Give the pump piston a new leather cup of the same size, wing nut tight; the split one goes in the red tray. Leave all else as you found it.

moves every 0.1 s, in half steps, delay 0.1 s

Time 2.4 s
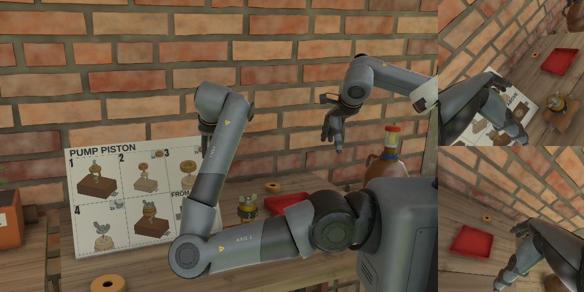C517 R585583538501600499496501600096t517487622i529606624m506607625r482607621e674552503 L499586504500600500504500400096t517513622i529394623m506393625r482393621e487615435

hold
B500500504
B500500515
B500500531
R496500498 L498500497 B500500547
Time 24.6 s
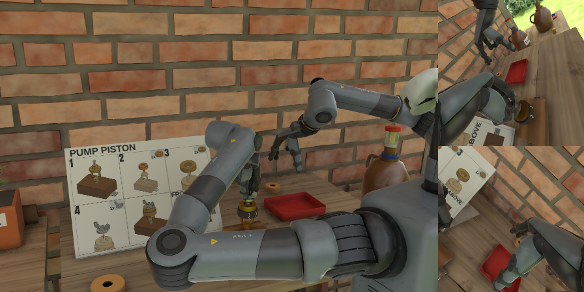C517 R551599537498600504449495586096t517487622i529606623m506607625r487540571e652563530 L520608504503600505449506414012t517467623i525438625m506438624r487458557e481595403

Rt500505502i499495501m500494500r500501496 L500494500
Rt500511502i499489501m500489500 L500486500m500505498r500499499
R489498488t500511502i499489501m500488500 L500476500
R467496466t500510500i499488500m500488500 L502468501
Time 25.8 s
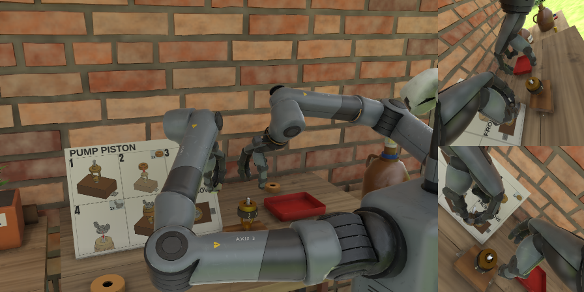C517 R522602507499600504449496586061t517508624i527585625m506585625r487541566e619559523 L493600497504600505449506414012t517467623i525438624m506439624r486457556e481592397

R486534486t500500499i500499500m500499500r500499500 L457494489
R498518496t500499500i500502500m500502500 L483496496
hold
Rt500499500
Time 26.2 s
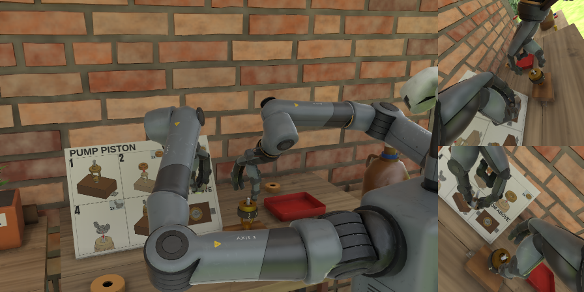C517 R519608504498600504449495586059t517509624i527584625m506584624r487540566e613561521 L486599495503600505448506414012t517467623i525438624m506439624r486457556e482591395

hold
R502506501t500504500i500496500m500495500
R506520502t500505500
R507532500t500505500i500496500m500495500
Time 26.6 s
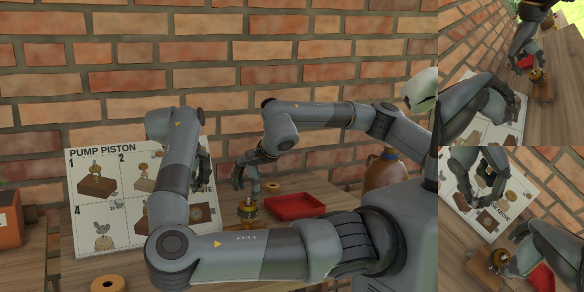C517 R520609504498600504449495586056t517510624i527583625m506583624r487540566e614561521 L486599495503600504449505414012t517467623i525438624m506439624r486457556e482591395

R504536501t500504500i500495500m500495500
R500532500t500504500i500495500m500495500
R501522498t500504500i500495500m500495500
R501512498t500504500i499494500m500495500
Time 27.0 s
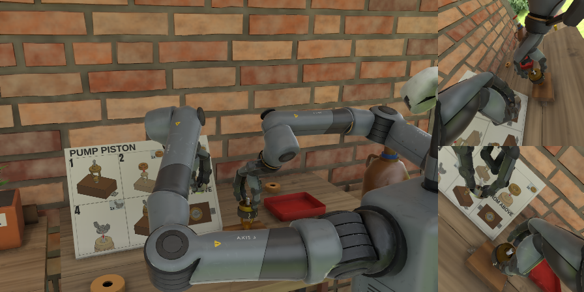C517 R520615504498600504449495586046t517515624i526578625m506577624r487540566e614564522 L486599495503600504449505414012t517467623i525438624m506439624r486457556e482591395

Rt500500499i500498500m500499500
Rt500507499i500496499m500497499r500501499
Rt501514498i500494498m500495498r500500497
Rt501518497i499492498m500492498
Rr500500497
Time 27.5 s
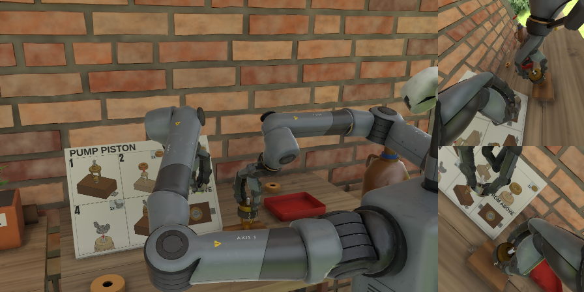C517 R520617504498600504448495586042t517516623i526575625m506575624r487540565e614565523 L486599495503600504449505414012t517467623i525438624m506439624r486457556e482591395

Ri499491499m500492498r500500497
Rr500500497
Rr500500497
R500486500
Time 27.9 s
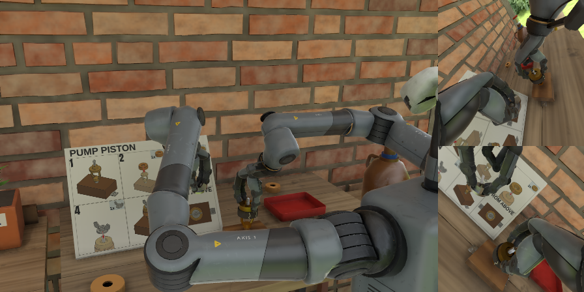C517 R520617504498600504448495586041t517517623i526575625m506575624r487540562e614565523 L486599495503600504449505414012t517467623i525438624m506439624r486457556e482591395

R500462500r500501497
R502444501500500500500
R506438499
R519452500r500501499
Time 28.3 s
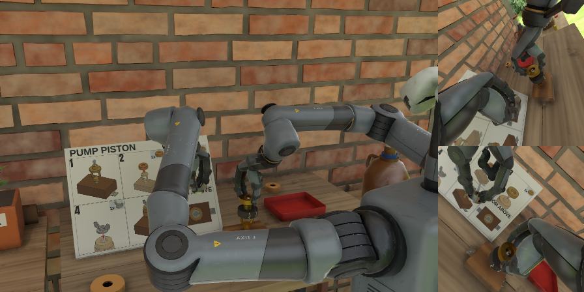C517 R520612504498600504449495586041t517517623i526575625m506575624r487541558e614562522 L486599495503600504449505414012t517467623i525438624m506439624r486457556e482591395

R543478504
R567510508
R583540509
R585562509e570532532
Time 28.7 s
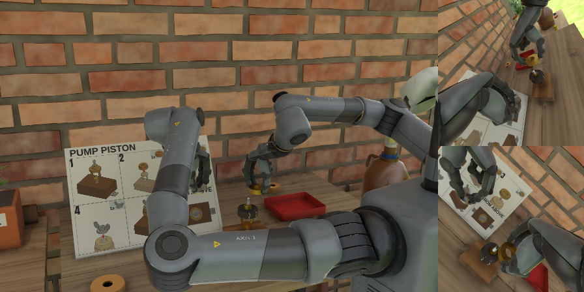C517 R527604505498600504448495586041t517517623i526575625m506575624r487542557e622559525 L485599495503600504449506414012t517467623i525438624m506439624r486457556e482591395

R583572509
R574580508 L500500500
R567586508
R556590506
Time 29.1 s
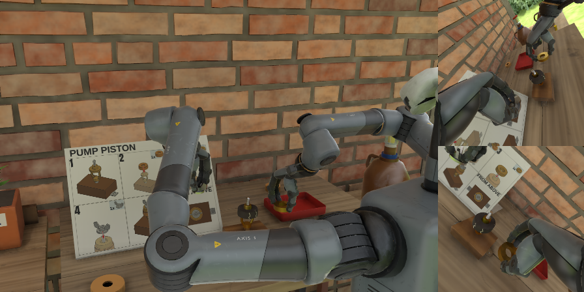C517 R545618507498600504448495586041t517517623i526575625m506575624r487542557e637566531 L486599495503600504449505414012t517467623i525438624m506439624r486457556e482591395

R541590503
R525578502
R509556501
R501532498
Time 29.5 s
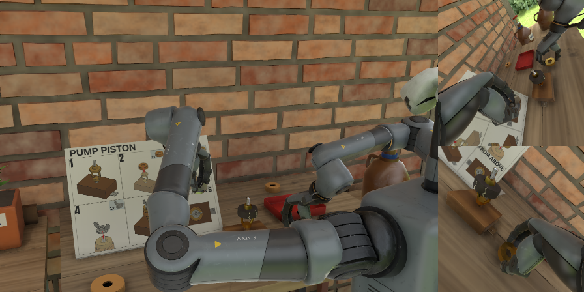C517 R556640508498600504448495586041t517517623i526575625m506575624r487542557e644574533 L486599495503600504449505414012t517467623i525438624m506439624r486457556e482591395

R500512500
hold
hold
Rt503517497r500501499
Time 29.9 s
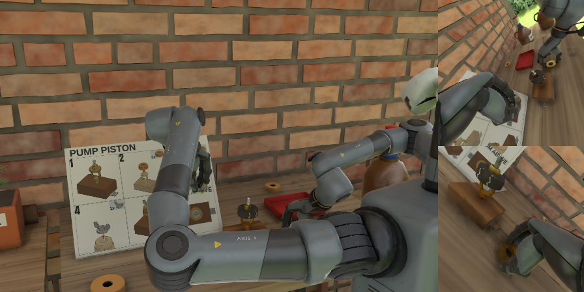C517 R556644508498600504448495585041t516517623i526575625m506575624r487542557e643576533 L486599495503600504449505414012t517467623i525438624m506439624r486457556e482591395

Rt501509499i500495499m500496499r500501500 Lt501491498m500506497
Rt499500500i500500501m500499500r500499500
R500500500t500499500i500501500m500501500r500499501 L500500500
Rt500499500i500502500m500502500
Rt500498500m500502500
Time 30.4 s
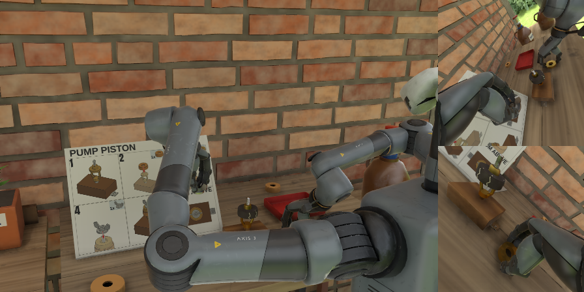C517 R556643508498600504448495586044t516516623i526576625m506576624r487542557e643576533 L486599495503600504449505414012t517468623i525439624m506439623r486457556e482591395

Rt500498500i500503500m500503500
Rt500492500i501509500m500508500r500499503
Rt500489500i501512500m500512500r500499505
R500484500r500498506
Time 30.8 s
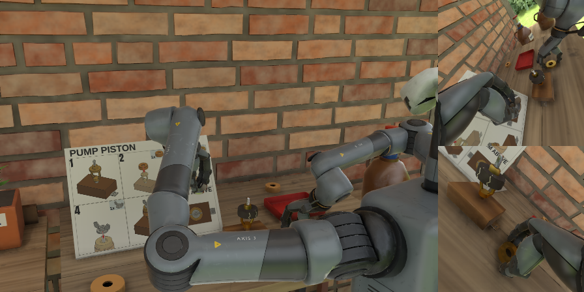C517 R556644508498600504448495586056t516510623i527583625m506582624r487541559e643576533 L486599495503600504449505414012t517468623i525439624m506439623r486457556e482591395

R501456498r500499506
R491430496r500500504
R472414496
R454414494
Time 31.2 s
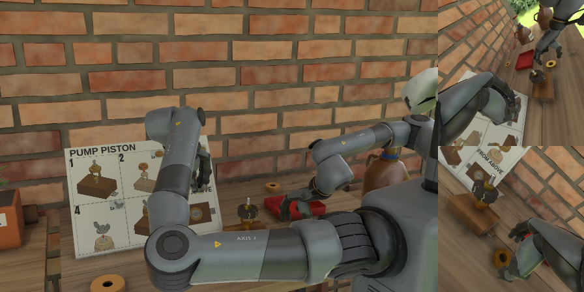C517 R555632508498600504449495586070t516503623i527590625m506590624r487540566e644572532 L486599495503600504449505414012t517468623i525439624m506439623r486457556e482591395

R438420492r500500501
R429428491
R422436491
R417444491 Lt502490497m500504498
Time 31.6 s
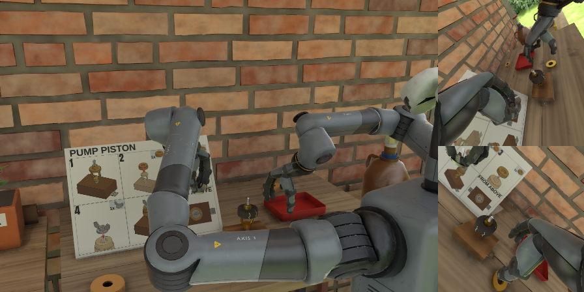C517 R541616506499600504449496586070t516503623i527590625m506590624r487540567e633565530 L486599495503600504449505414012t517468623i525439624m506439623r486457556e482591395

R414454489
R425472491
R444496494
R468520498
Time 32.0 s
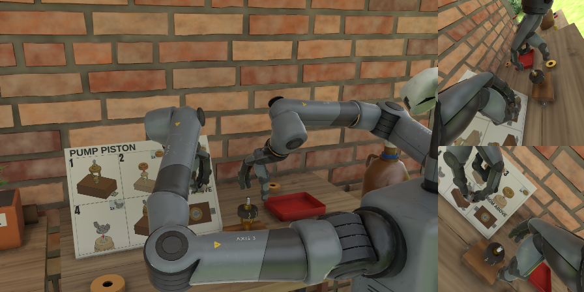C517 R523607504499600504448496586070t516503623i527590625m506590624r487540567e618561523 L486599495503600504449505414012t517467623i525439624m506439623r486457556e482591395

R488538499
R497536501
R502518501
hold
